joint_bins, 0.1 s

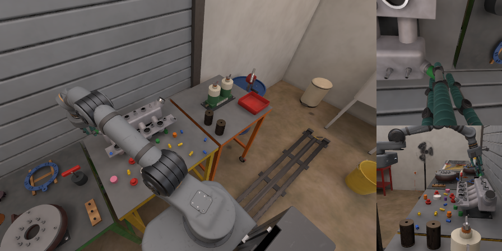R joints -17 1 64 53 -18 53 139, 774 192 1004, 30 3 -95, -68 71 -19, 29. Torso joints 887. Base. Camera -4 124 1717, 52 -40 -76, -61 -79 0

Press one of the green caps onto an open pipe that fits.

126 128 128 127 122 132 132 4 128 128 128 128
